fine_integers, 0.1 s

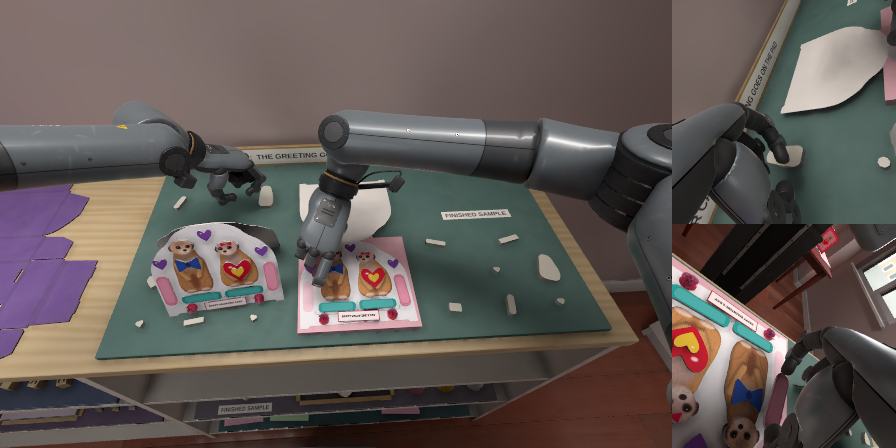R 448 30 54, 2 24 -97, -95 30 5, 34, tips 18 12 111, 27 80 112, 6 45 65, -13 42 58. L 596 191 71, -2 0 -100, -67 74 1, 7, tips 17 -29 108, 25 -63 109, 6 -44 74, -13 -40 67. Base. Camera 127 0 556, 63 0 -78, -1 -100 0
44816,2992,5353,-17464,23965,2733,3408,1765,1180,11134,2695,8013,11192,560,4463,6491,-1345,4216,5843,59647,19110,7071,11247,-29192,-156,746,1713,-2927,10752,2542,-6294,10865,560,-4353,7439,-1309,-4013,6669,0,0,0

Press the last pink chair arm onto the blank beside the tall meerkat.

40932,4604,4869,-19815,22277,2974,1861,1763,1624,11066,2694,7508,11104,560,4465,6481,-1335,4219,5834,59632,19080,7053,11273,-29164,-162,785,1707,-2936,10751,2548,-6285,10891,560,-4354,7451,-1327,-4001,6630,-1,0,4
